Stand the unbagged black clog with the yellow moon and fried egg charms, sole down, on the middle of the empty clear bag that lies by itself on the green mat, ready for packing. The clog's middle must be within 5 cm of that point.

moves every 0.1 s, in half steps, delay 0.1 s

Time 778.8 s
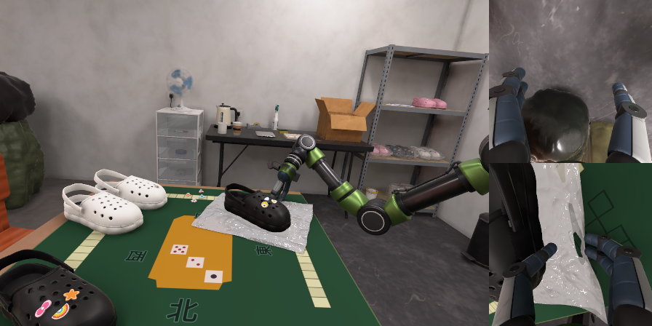C517 R536606478470595493546521586038t500472646i512527647m488527647e618601450 L550709296480598499598520503126t500575645i512426647m488426647e622612298

R505500504503500499500t500506500i500495500m500494500
R505500504503500499500t500506500i500495500m500494500
R505500504t500506500i500495500m500494500
R505500504503502499500t500506500i500495500m500494500
R507498505503502499500t500506500i500495500m500494500
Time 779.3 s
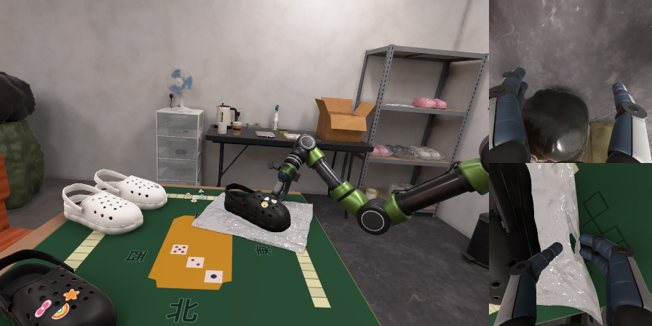C517 R536607479471596494546519587021t500481646i512520647m488519647e618601450 L550709296480598499598520503126t500575645i512426647m488426647e622612298

R505498504503500499500t500506500i500495500m500494500
R505498504503500499500t500506500i500495500m500494500
R505500504503500499500t500506500i500495500m500494500
R505500504503500499500t500506500i500495500m500494500
R505500504t500506499i500495500m500494499
